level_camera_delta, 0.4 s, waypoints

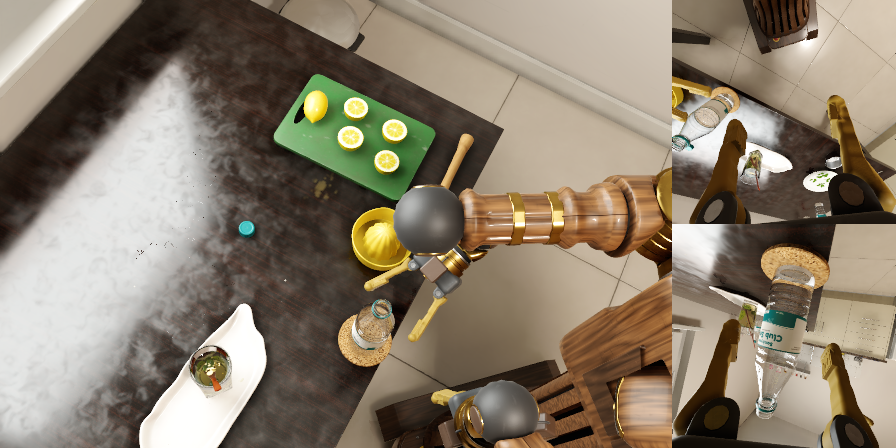R 206 1111 349, -67 48 -56, 64 -1 -77, 100. L 261 957 119, 0 100 0, 28 0 -96, 100. Camera 1222, 9 91 41, 100 -10 0

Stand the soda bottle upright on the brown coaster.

R532468528500500501500 L500500500500500500500
